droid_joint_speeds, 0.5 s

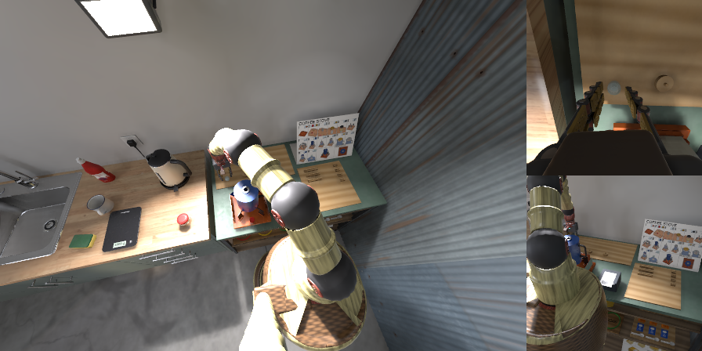R joints -31 51 30 59 0 39 20, 635 363 916, 0 0 -100, 19 -98 0, 45. Torso joints 424. Base. Camera 47 190 1898, 50 -6 -87, -11 -99 0

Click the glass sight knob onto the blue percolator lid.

[0.00, 0.09, 0.00, -0.05, 0.00, -0.04, 0.00, 0.66, 0.000, 0.000, 0.000, 0.000]
